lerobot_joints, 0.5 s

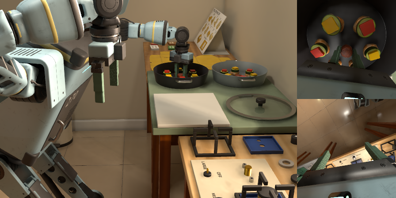R joints 28 118 33 117 -50 102 -140, 339 -365 311, 0 0 -100, 0 100 0, 110. L joints 103 88 -78 83 90 -86 -121, 410 639 30, -1 0 -100, 90 -43 0, 34. Torso joints 383. Base. Camera 606 -1213 629, -18 91 -36, 98 19 0
{"right_j1.pos": 28.0, "right_j2.pos": 118.3, "right_j3.pos": 33.0, "right_j4.pos": 116.5, "right_j5.pos": -49.6, "right_j6.pos": 101.9, "right_j7.pos": -140.4, "right_grip.pos": 100, "left_j1.pos": 102.5, "left_j2.pos": 88.2, "left_j3.pos": -77.7, "left_j4.pos": 83.3, "left_j5.pos": 90.0, "left_j6.pos": -86.5, "left_j7.pos": -120.6, "left_grip.pos": 31, "t1.pos": 383.2, "forward.pos": 0.0, "left.pos": 0.0, "turn_left.pos": 0.0}

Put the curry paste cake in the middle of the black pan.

{"right_j1.pos": 28.0, "right_j2.pos": 118.3, "right_j3.pos": 33.0, "right_j4.pos": 116.5, "right_j5.pos": -49.6, "right_j6.pos": 101.9, "right_j7.pos": -140.4, "right_grip.pos": 100, "left_j1.pos": 101.3, "left_j2.pos": 88.2, "left_j3.pos": -78.3, "left_j4.pos": 83.7, "left_j5.pos": 89.8, "left_j6.pos": -84.3, "left_j7.pos": -120.3, "left_grip.pos": 44, "t1.pos": 383.2, "forward.pos": 0.1, "left.pos": 0.0, "turn_left.pos": 0.0}
